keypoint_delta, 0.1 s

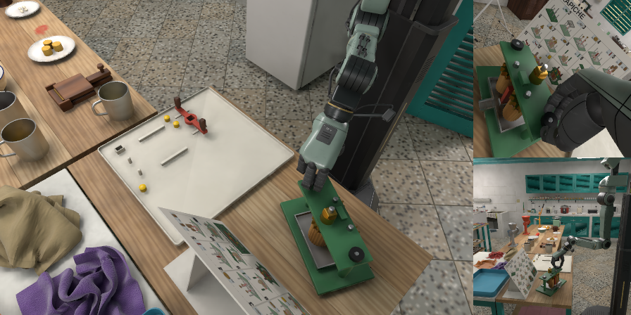R 202 676 461, 0 100 1, -57 0 -82, 21, tips 19 35 148, 31 77 150, 8 75 149, -13 48 74. Base. Camera 823, 0 79 61, 100 0 0

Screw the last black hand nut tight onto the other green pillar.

R500500500495500484505500516t504538485i497480493m499482492r500500497 B500500500
